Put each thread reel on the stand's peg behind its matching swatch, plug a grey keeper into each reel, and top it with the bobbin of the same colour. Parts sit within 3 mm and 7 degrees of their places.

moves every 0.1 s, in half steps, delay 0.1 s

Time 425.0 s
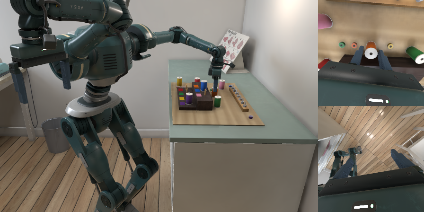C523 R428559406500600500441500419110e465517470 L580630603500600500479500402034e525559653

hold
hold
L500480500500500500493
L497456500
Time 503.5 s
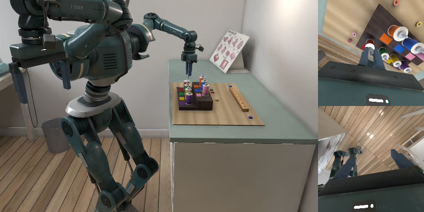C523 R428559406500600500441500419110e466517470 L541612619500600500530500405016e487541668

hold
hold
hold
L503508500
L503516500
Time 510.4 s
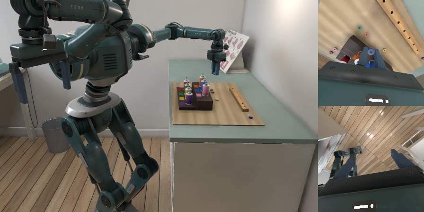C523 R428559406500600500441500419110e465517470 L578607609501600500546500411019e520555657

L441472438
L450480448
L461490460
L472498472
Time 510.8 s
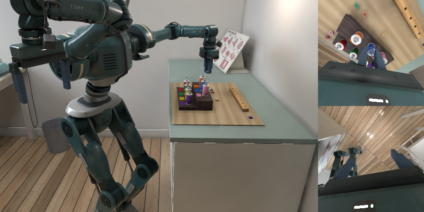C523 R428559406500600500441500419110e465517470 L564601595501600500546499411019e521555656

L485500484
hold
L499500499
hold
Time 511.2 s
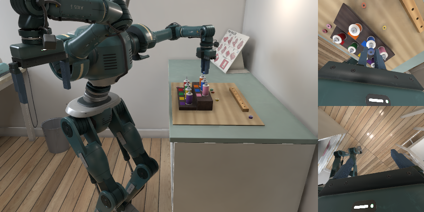C523 R428559406500600500441500419110e465517470 L561601592500600499546499411019e522556656

L500502500
L501508501
L503514500
L503518500
L500522500
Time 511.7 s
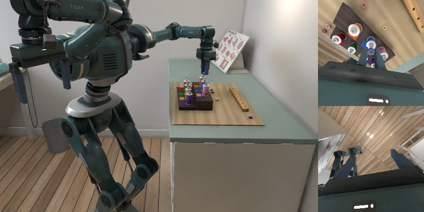C523 R428559406500600500441500419110e465517470 L561603592500600499546499411019e521556656

L500522500
L500522500
L500518500
L500512500
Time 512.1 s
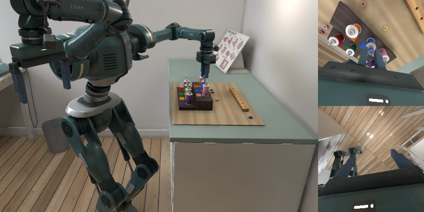C523 R428559406500600500441500419110e465517470 L561607592500600499546499411019e521556656

L500506500
hold
hold
L500502500501500501513
hold
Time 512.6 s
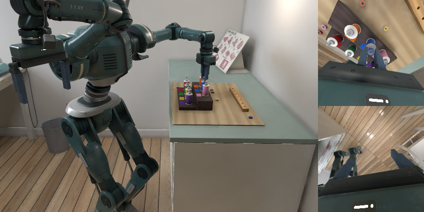C523 R428559406500600500441500419110e465517470 L561609592500600499546499411019e521556656

hold
hold
L500492500
L503474500500498500500
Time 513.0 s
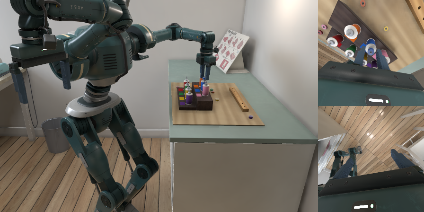C523 R428559406500600500441500419110e465517470 L561609592500600500546500411032e521556656

L516460497499492501500
L534458490495482507500
L550478487494474508500
L557510486492470510500
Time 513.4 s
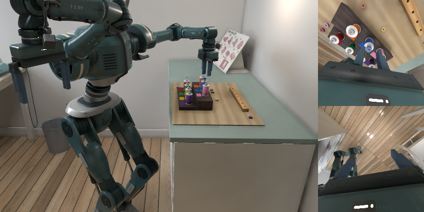C523 R428559406500600500441500419110e465517470 L565602591498600498552500414032e524557654

L554542486492470510500
L546570488494474508500
L534584490496482504500
L524588494497488503500
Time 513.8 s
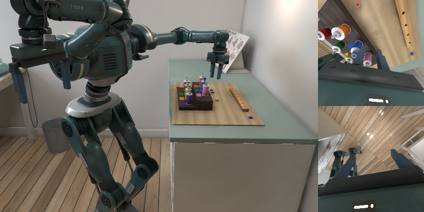C523 R428559406500600500441500419110e465517470 L577612588491599492570500428032e531563647

L516582497499492501500
L510570496
L507558499499496499500
L504542499
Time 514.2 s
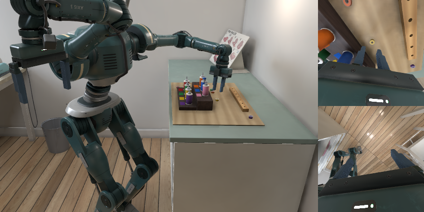C523 R428559406500600500441500419110e465517470 L580628587490599490573500432032e532566645

L501528499
L500512500
hold
hold
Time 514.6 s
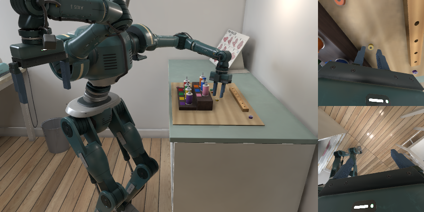C523 R428559406500600500441500419110e465517470 L580633587491599490574500433032e532567645

L500500500
L500504500
L500512500
L499520501
L499522501
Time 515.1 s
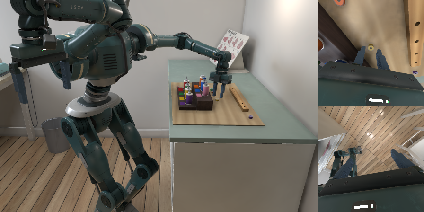C523 R428559406500600500441500419110e465517470 L580634587491599490574500433032e532567645

L500518500
L500512500
L500508500500500500482
hold
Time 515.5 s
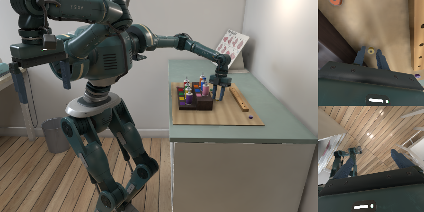C523 R428559406500600500441500419110e465517470 L580638587491599490574500433032e533568645

L500502500
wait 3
L500500500500500500495
hold
hold
L500478500
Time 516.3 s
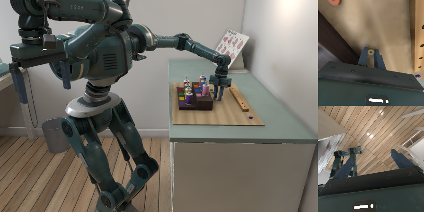C523 R428559406500600500441500419110e465517470 L580638587491599490574500433018e533568645

L500452500
L497422500
L492402500
L482394498
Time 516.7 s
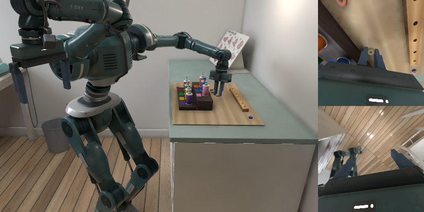C523 R428559406500600500441500419110e465517470 L579626587491599490574500433018e531565647

L473394497
L456404496
L439416496
L418446493
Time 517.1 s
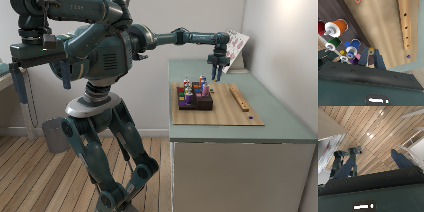C523 R428559406500600500441500419110e465517470 L574607586491599490574499433018e530561649

L403476491
L398508492
L407528493
L421538493
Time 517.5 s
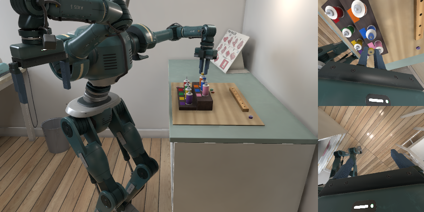C523 R428559406500600500441500419110e465517470 L553601585492599490574499433018e520554657

L435538494e475492517
L455530495
L469522496
L483512499
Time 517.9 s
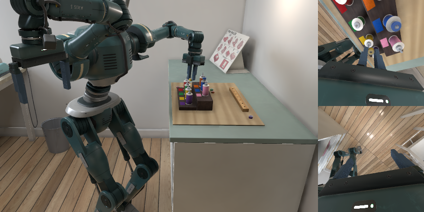C523 R428559406500600500441500419110e465517470 L540608584491599490574499433018e516552659

hold
L500500500
hold
L500502500
L500508500
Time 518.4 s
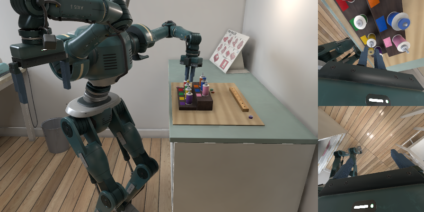C523 R428559406500600500441500419110e465517470 L539610584491599490574500433018e516552659

L501516501
L503520500
L503520500
L500522500
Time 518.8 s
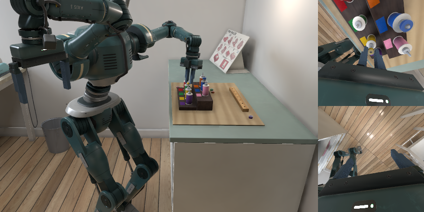C523 R428559406500600500441500419110e465517470 L539613584491599490574500433018e516552659

L500522500
L500518500
L500512500
hold
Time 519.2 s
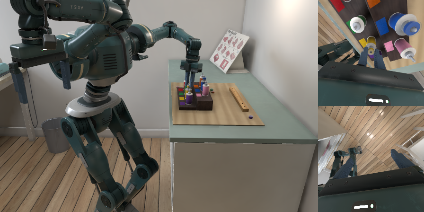C523 R428559406500600500441500419110e465517470 L539617584491599489574500433018e516552659

hold
L500502500500500500514
hold
hold
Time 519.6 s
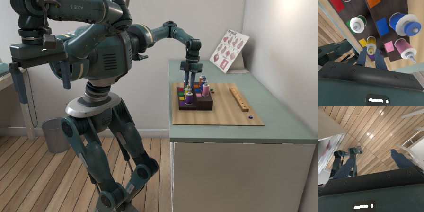C523 R428559406500600500441500419110e465517470 L539617584491599489574500433032e516552659

hold
L500488500
L501466501
L515442513
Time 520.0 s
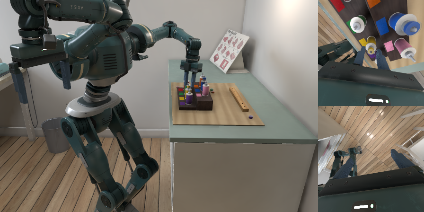C523 R428559406500600500441500419110e465517470 L539614584491599489574500433032e516552659

L537428529503500497500
L557428545504500496500
L571440557506500497500
L580460568507500496500
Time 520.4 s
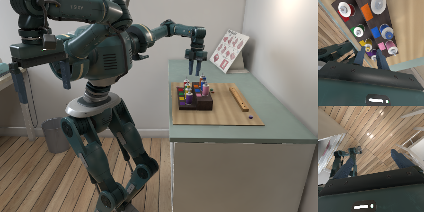C523 R428559406500600500441500419110e465517470 L550600593493599492574500433032e514551660

L586480571506500495500
L584506569507500493500
L582528569507500493500
L574554560506500495500
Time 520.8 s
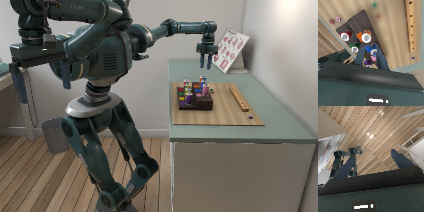C523 R428559406500600500441500419110e465517470 L568600607497600496574500433032e514551660

L563576551506500495500
L549592539
L534598529504500496500
L522594518
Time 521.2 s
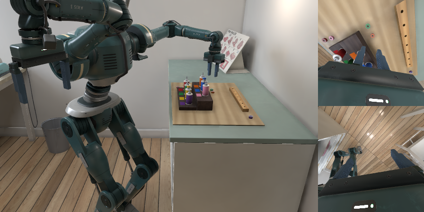C523 R428559406500600500441500419110e465517470 L578617616499600499574500433032e517552658

L511582509
L507566505
L503548500
L501530501
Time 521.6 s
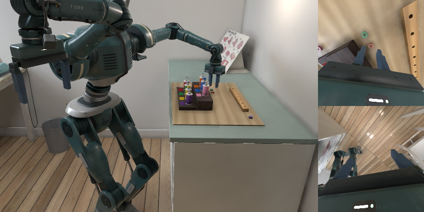C523 R428559406500600500441500419110e465517470 L580632617499600500574500433032e520555657

L500514500
hold
hold
hold
L499508501
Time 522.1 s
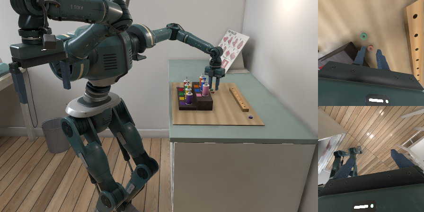C523 R428559406500600500441500419110e465517470 L580633617500600500574500433032e520555657

L497518500
L497522500
L500520500
L500514500
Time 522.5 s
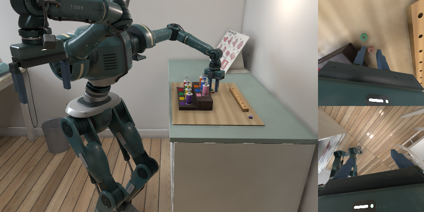C523 R428559406500600500441500419110e465517470 L580637617500600500574500433032e521556656

L501510499500500500482
hold
L500502500
hold
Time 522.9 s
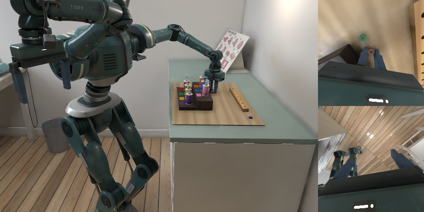C523 R428559406500600500441500419110e465517470 L580639617500600500574500433019e521556656

hold
L499480501500500500495
L497456500
L490430495
L479412489e475486517
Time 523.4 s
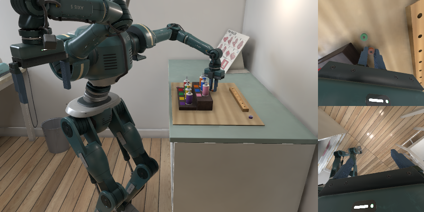C523 R429559406500600500441500419110e465517470 L580634617500600500574500433018e520555657

L471404486e469482517
L465408486e469482517
L461416484e477488513
L461418481
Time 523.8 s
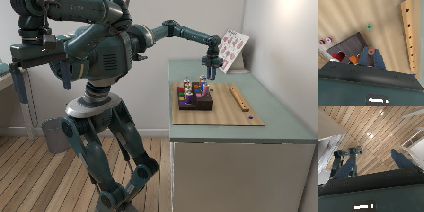C523 R428559406500600500441500419110e465517470 L574615615500600500574500433018e514551660

L460436483
L460454483
L464478484
L471498486
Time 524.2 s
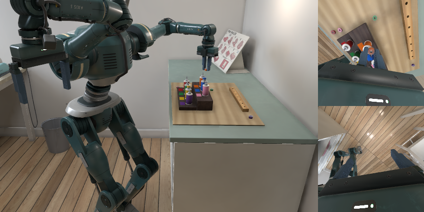C523 R428559406500600500441500419110e466517470 L565601611500600500574500433018e509549662

L485506492
hold
L500500500
L500500500
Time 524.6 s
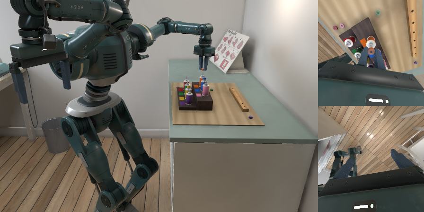C523 R428559406500600500441500419110e466517470 L562601609500600500574500433018e509548663

hold
L500508500
L500516500
L500520500
L499520501
L499522501
